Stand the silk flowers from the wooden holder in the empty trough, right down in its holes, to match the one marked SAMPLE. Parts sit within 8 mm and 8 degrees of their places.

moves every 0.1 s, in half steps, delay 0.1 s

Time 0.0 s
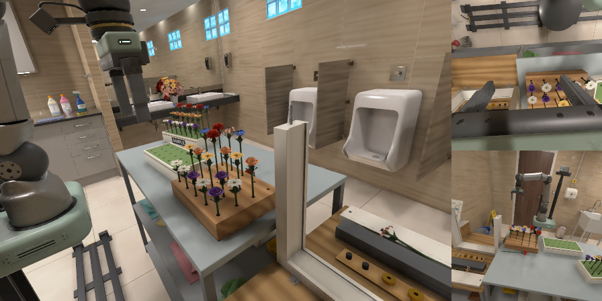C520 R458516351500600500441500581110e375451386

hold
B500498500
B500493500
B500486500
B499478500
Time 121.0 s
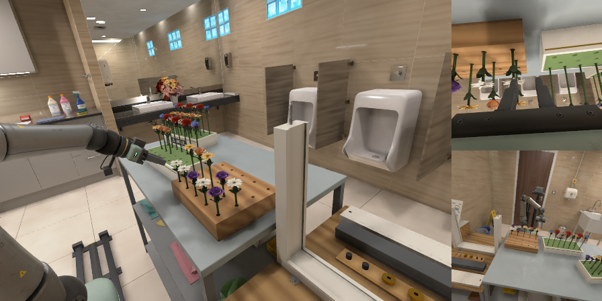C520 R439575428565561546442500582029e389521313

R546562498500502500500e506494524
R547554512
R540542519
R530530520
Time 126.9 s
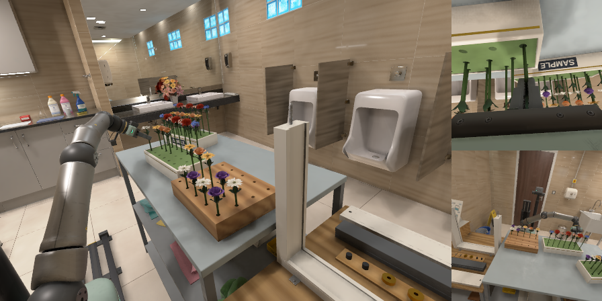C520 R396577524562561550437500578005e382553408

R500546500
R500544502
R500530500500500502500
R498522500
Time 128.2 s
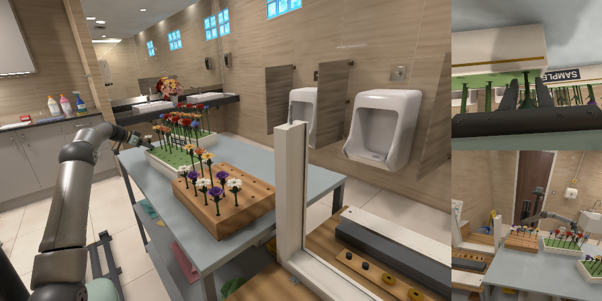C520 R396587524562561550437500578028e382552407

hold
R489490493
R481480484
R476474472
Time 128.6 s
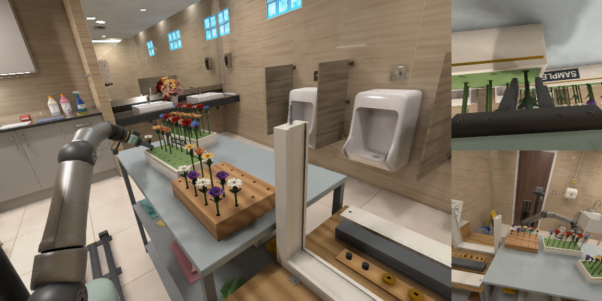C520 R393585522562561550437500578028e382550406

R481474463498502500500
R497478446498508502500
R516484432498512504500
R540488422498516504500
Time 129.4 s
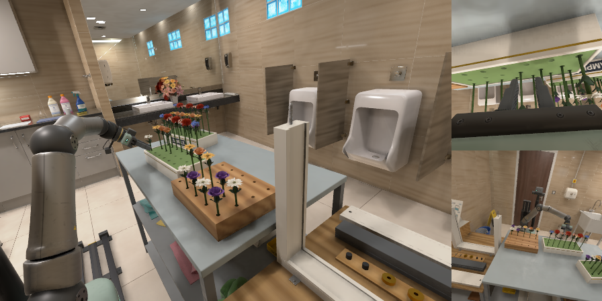C520 R407579492569564535456499590028e387532384

R577496419498526502500
R575496419498524502500
R577496419498524502500
R576498421498526502500
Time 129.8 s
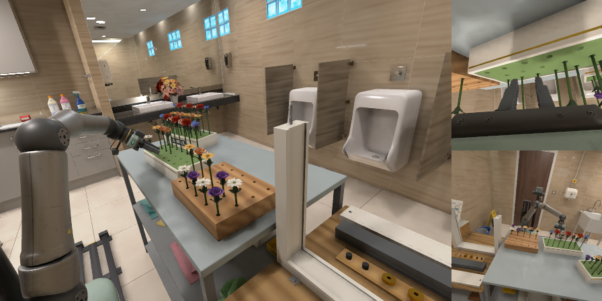C520 R424578474573565521473499596028e391526372

R577498419498526500500
R576500421498524500500
R578502421500524502500
R578506425500524502500
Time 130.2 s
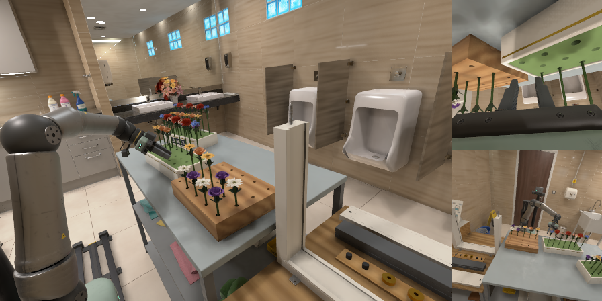C520 R441578456575566507492499600028e395522363

R578508427498524502500
R575514437498522502500
R570520448500518502500
R556526469498510500500
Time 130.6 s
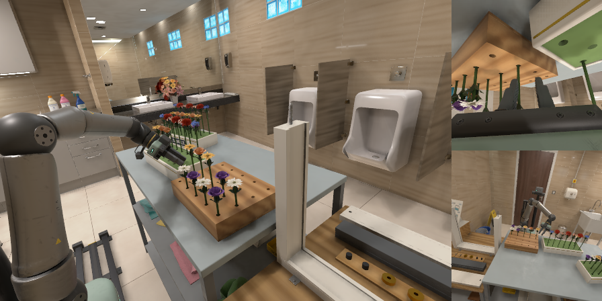C520 R457581441574567494508499600028e397521358

R541530486
R530528495500500500500
R524520498
R514512499
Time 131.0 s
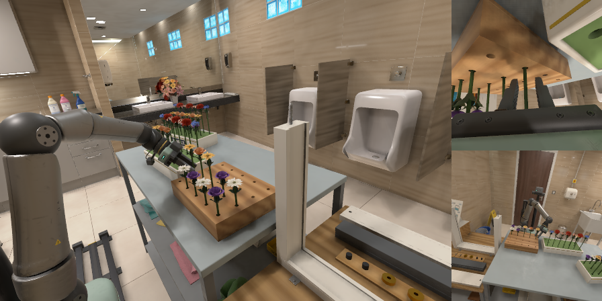C520 R465587439574567493509500600028e399522360

hold
hold
R500500502
R500500502500500500472
hold
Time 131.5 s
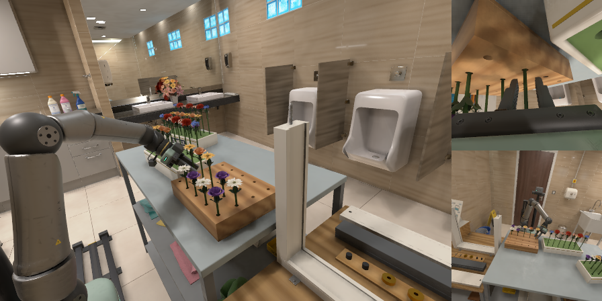C520 R465588439574567493509500600025e399522360

hold
hold
hold
hold
R500486502
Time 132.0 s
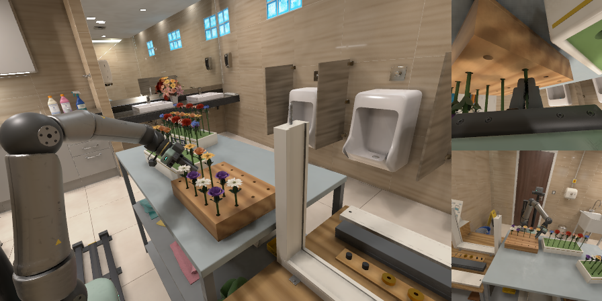C520 R465588439574567493509500600005e399522360

R500470502
R500456500
R500450500
R500446500
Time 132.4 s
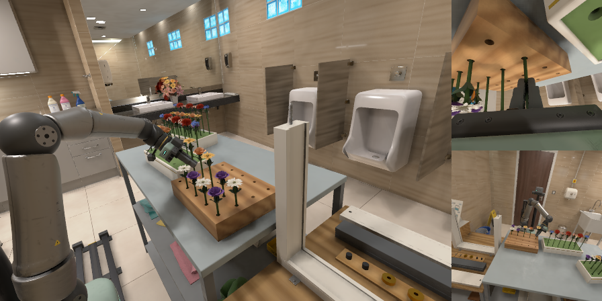C520 R465579439574567493509500600005e399521358

R498444504
R487444517500494500500
R477448534500484500500
R461452558500474498500
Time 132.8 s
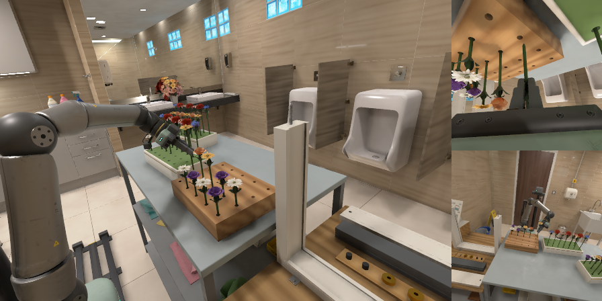C520 R463567443574567498503500600005e398521357

R450458576500468498500
R445466585500464498500
R441476587500464500500
R439486589500464500500
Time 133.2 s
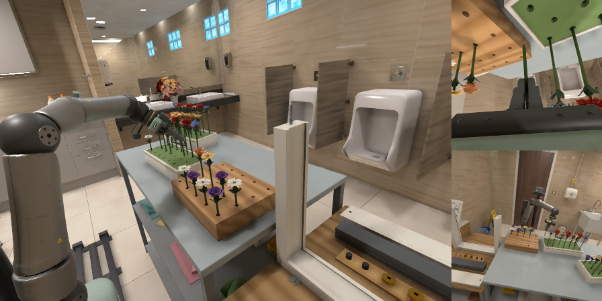C520 R451559461573567516478500597005e397522362

R440496593502464500500
R446508593502464500500
R453522590500464500500
R461538588500464500500
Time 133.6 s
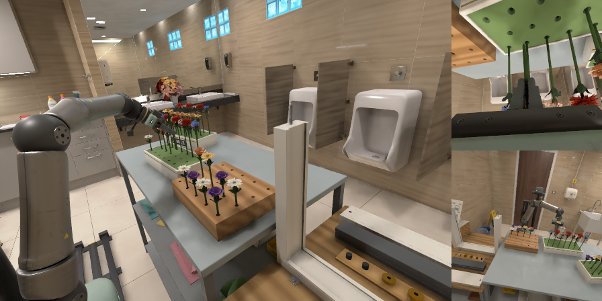C520 R439561482565567535452500588005e397525371

R471546581500468500500
R482544554500478500500
R492536527502488502500
R497520508
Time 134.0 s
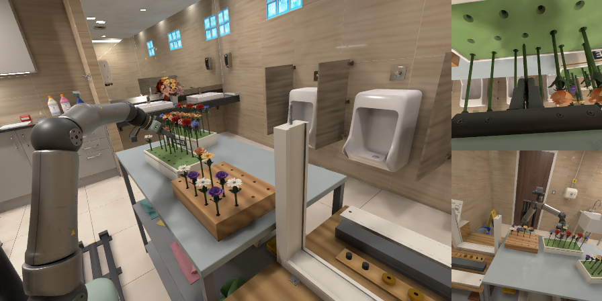C520 R434570494558567546438500578005e398528377

R500508502
hold
hold
hold
R502512500
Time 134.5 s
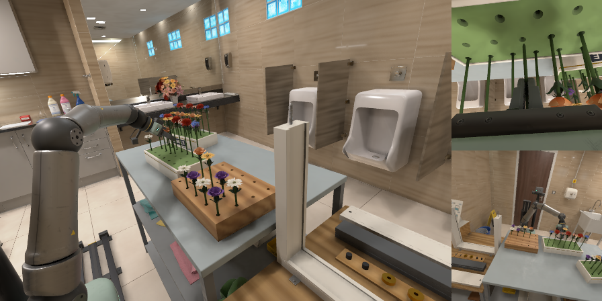C520 R434571495558567547437500578005e398528377

R502524500
R500536500
R500542498
R500544500
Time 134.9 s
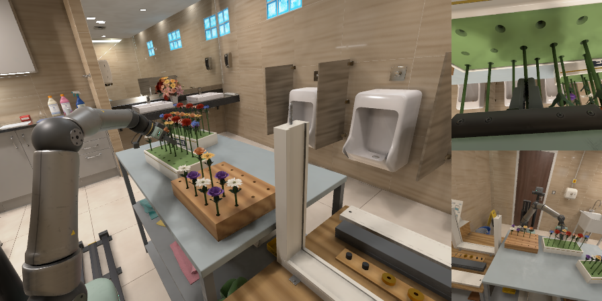C520 R435578494558567547437499578005e398528377

R498544502
R498532500
R500522500
R500510500
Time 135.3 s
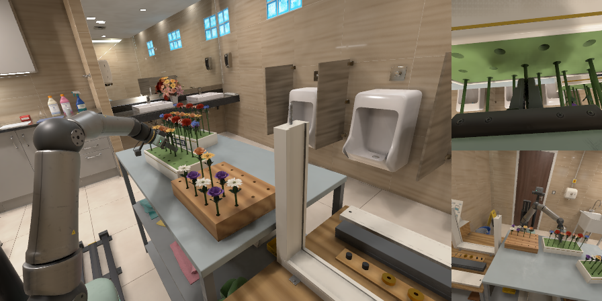C520 R435585494558567547437500578005e398529378

hold
R500500500500500500500
hold
R500500500500500500523
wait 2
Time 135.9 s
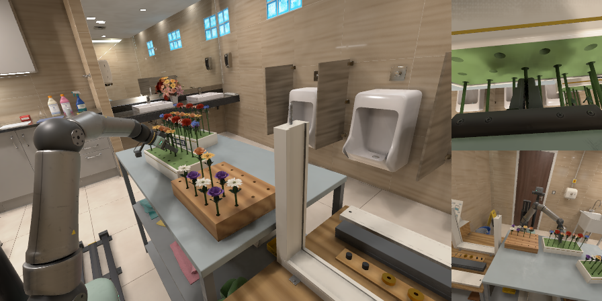C520 R434586495558567547437500578028e398529378

hold
hold
hold
hold
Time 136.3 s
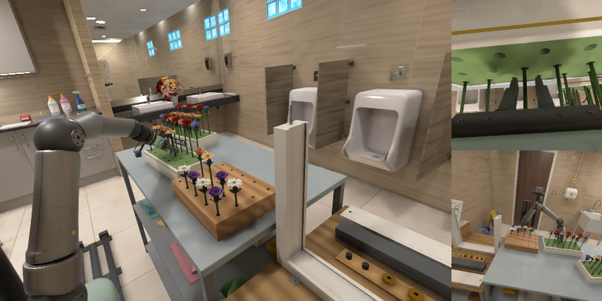C520 R434586495558567547437500578028e398529378

hold
Re490500501
hold
R492494497e486498495
R487484489
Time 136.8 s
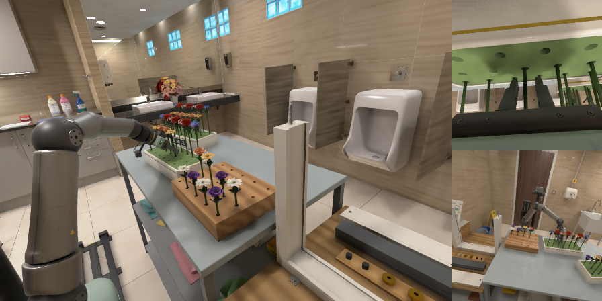C520 R434586494558567547437500578028e395528378

R478476482
R480474474
R482472453
R490474429
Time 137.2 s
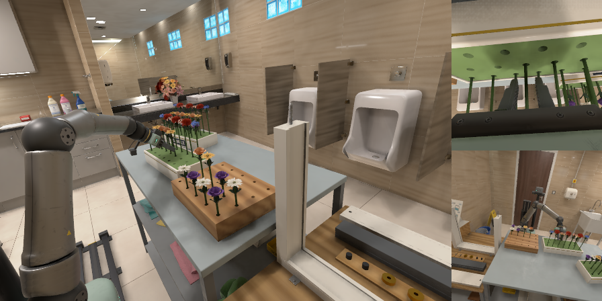C520 R430580489558567547437500578028e394525371

R499480412500502498500
R508488405502502498500
R516494400502502498500
R524498400
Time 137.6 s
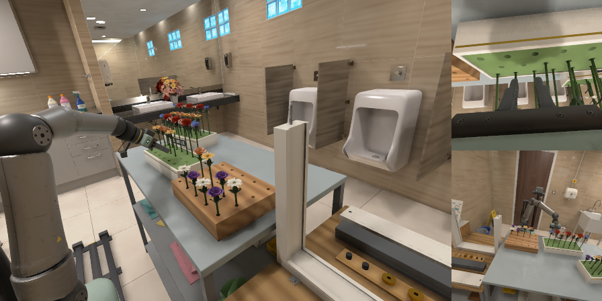C520 R430576470559565547438500578028e394520350

R526502401500502500500
R528504401500504498500
R528504401500504498500
R532506403500504498500
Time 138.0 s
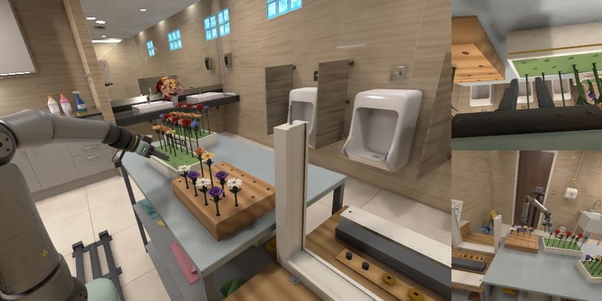C520 R436577447561564547439500579028e395519329

R534506403
R536510407500504498500e504516409
R541512412502504498500e503518419
R546514424502504498500e498518432
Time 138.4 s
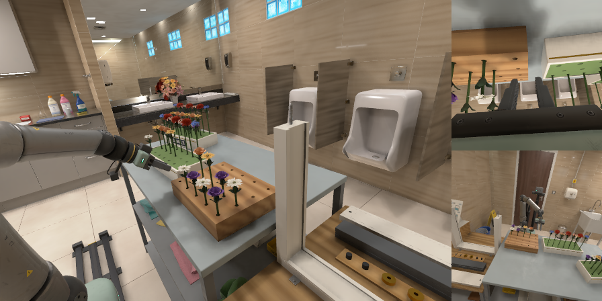C520 R444579426563563546441500581028e395522309

R551518441
R555526463500504500500
R549530486
R539530507
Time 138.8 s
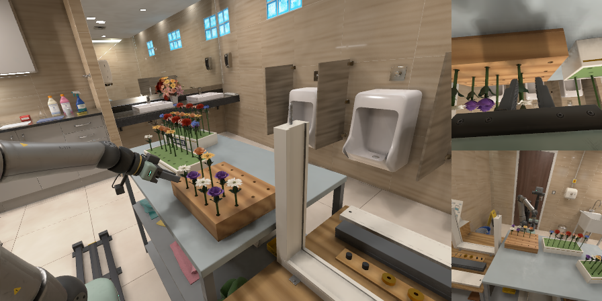C520 R455583415564562545443500582028e394523305

R529526516
R523522516
R515514511
hold
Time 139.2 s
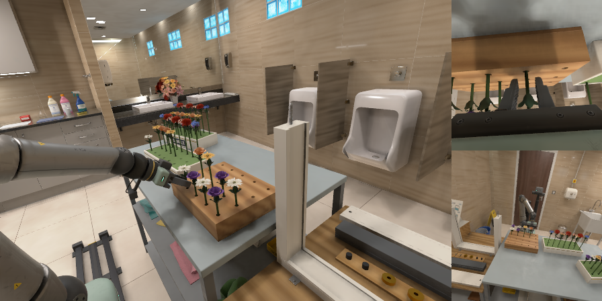C520 R461589418564562545443500582028e394521312

hold
hold
R500500500500500500472
hold
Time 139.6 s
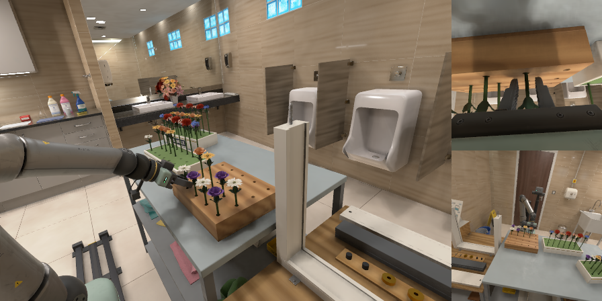C520 R461589418565562545443500582016e394521312

hold
hold
hold
hold
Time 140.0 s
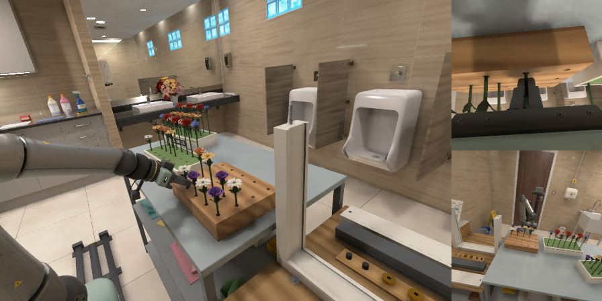C520 R461589418565562545443500582005e394521312

R500486500
R500470500
R500458500
R500452500
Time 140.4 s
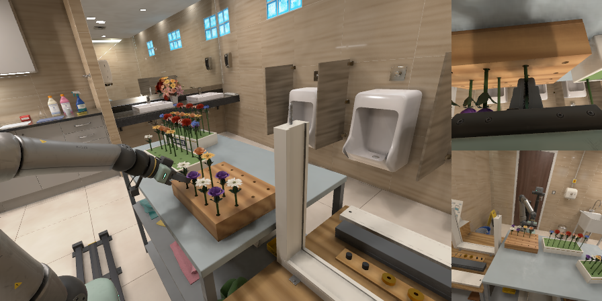C520 R461583418564562545443500582005e394522310

R500448500
R498448502
R489454517
R481462534500500498500
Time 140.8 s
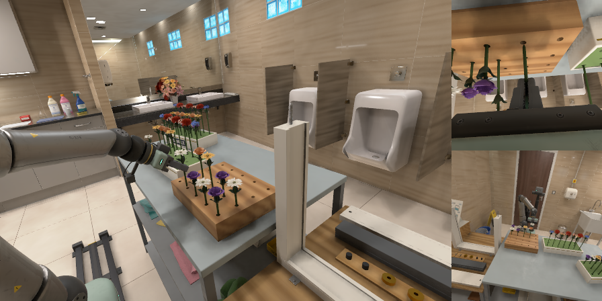C520 R460572419564562545443500582005e395522308

R465470557
R452474576
R447482587502500500500
R445484587
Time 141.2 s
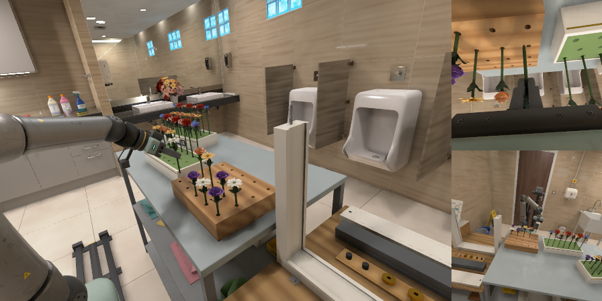C520 R451567435565561545443500582005e395520321

R445486587502498498500
R445488587
R445490587
R445492589500496500500
